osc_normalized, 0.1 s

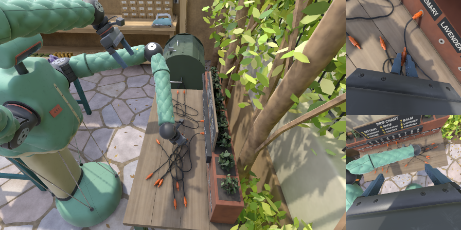R 555 32 1381, 50 0 -87, 1 -100 0, 110. L 815 20 865, 42 40 -82, 69 -73 0, 13. Base. Camera 817 -718 1761, -7 73 -68, 100 8 -1

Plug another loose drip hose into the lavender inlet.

[-0.003, 0.002, 0.001, 0.000, 0.000, 0.000, -1.00, 0.071, -0.032, 0.007, 0.001, -0.011, -0.226, 0.99, 0.000, 0.000, 0.000]
